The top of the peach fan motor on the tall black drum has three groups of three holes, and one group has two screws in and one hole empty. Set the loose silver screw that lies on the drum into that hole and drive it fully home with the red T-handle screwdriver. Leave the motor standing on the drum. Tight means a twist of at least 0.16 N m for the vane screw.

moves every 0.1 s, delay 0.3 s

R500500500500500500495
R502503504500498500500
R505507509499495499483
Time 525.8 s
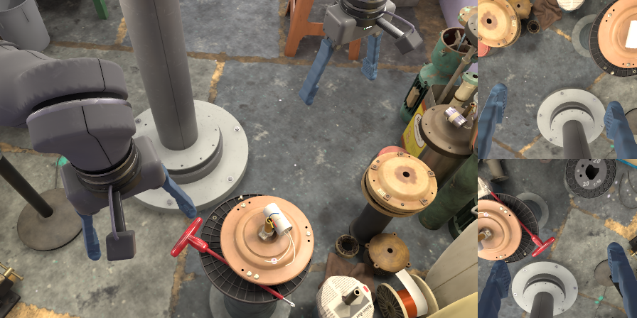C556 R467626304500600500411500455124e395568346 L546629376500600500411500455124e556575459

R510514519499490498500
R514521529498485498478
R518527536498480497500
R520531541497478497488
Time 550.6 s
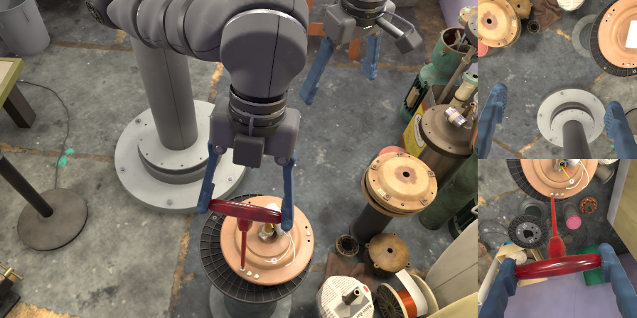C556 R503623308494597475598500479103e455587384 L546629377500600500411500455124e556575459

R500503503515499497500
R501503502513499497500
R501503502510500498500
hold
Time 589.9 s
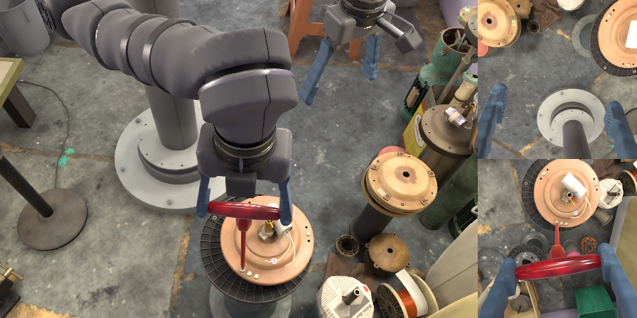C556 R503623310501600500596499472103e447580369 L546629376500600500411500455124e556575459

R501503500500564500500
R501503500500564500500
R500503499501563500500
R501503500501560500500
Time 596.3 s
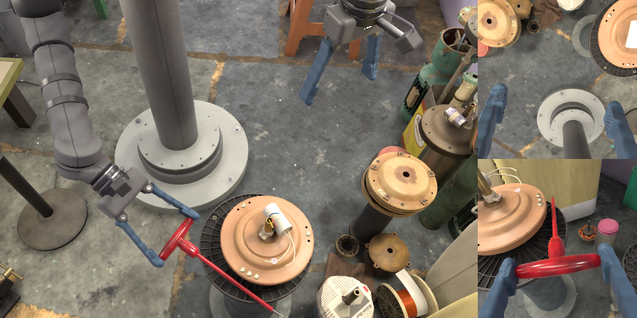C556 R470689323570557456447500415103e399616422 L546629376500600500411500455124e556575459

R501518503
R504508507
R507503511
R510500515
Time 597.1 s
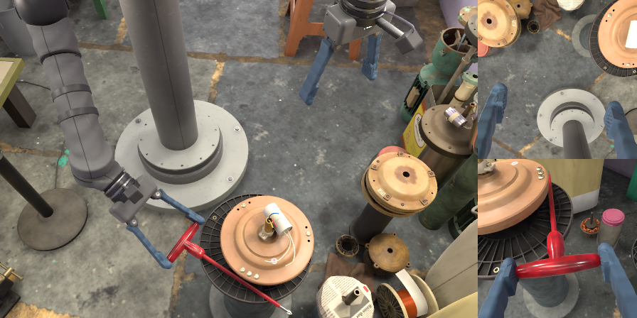C556 R473699328569557456447500415103e402616421 L546629376500600500411500455124e556575459

R501502502
hold
hold
hold
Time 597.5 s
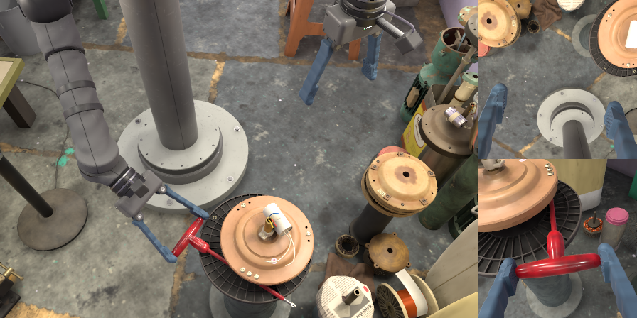C556 R474700330569557456447500415103e403616423 L546629376500600500411500455124e556575459

R500500500500500501521
hold
hold
hold
hold
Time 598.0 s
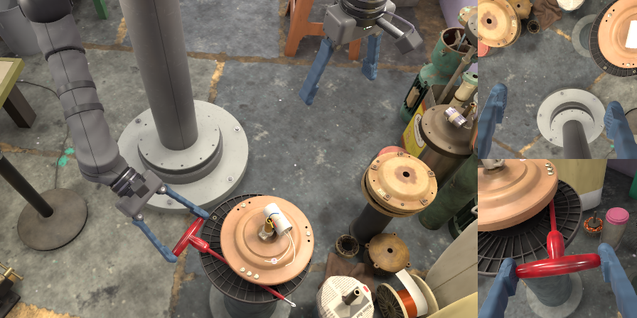C556 R474700330569557456447499415106e403616423 L546629376500600500411500455124e556575459

hold
hold
R500495501501500501500
R499490501502500503500
R498481502504499505500
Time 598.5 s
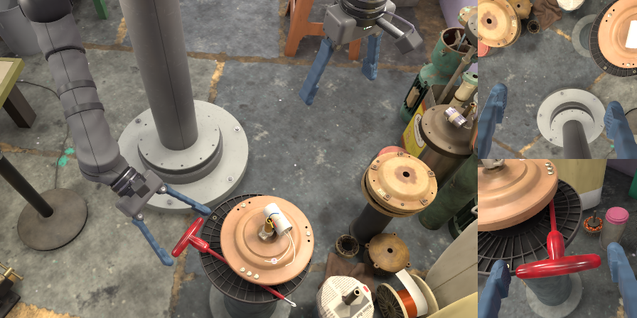C556 R474700330569558456447499415124e403616423 L546629376500600500411500455124e556575459

R497475503506499508500e502500516
R497472502508500512500
R496474502510500516500
R496476501511500519500
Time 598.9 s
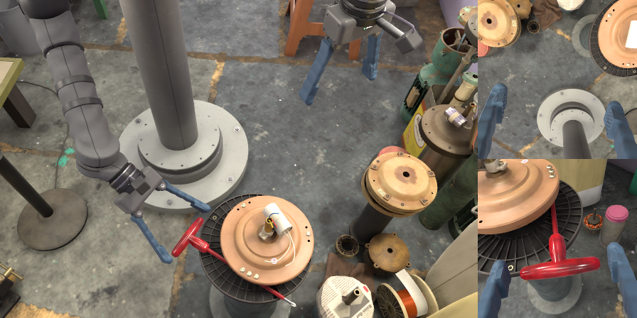C556 R473695331567562459448500415124e402616426 L546629376500600500411500455124e556575459

R495478500512501519500
R496481500510501516500
R497486500508501513500
R498492500
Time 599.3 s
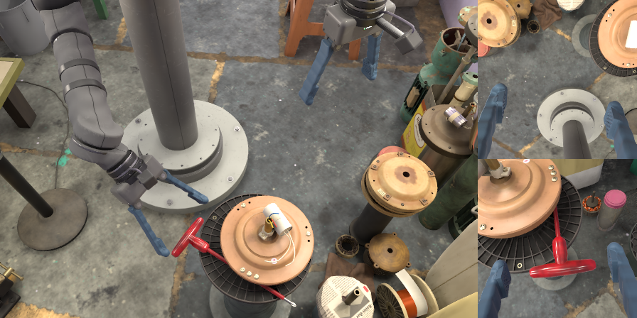C556 R472686331553578467448500415124e409616429 L546629376500600500411500455124e556575459

hold
hold
hold
hold
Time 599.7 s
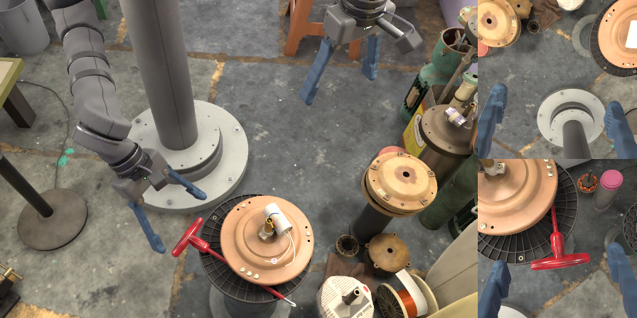C556 R471683332543586472447500415124e414615427 L546629376500600500411500455124e556575459

hold
hold
hold
hold
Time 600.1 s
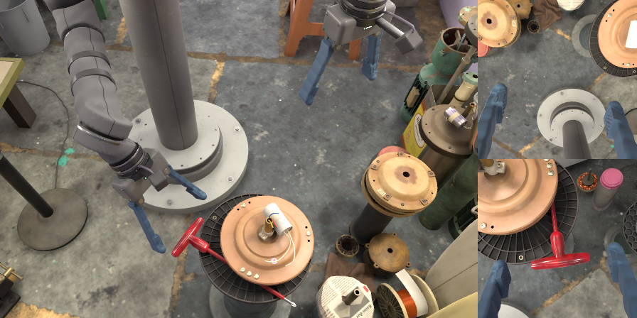C556 R471683332543586473447500415124e414615427 L546629376500600500411500455124e556575459

hold
hold
hold
hold
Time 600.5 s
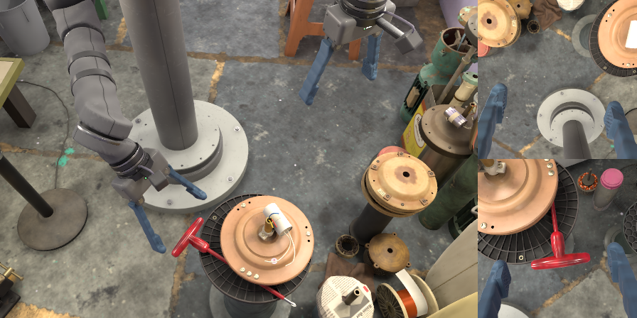C556 R471683332543586473447500415124e414615427 L546629376500600500411500455124e556575459

done
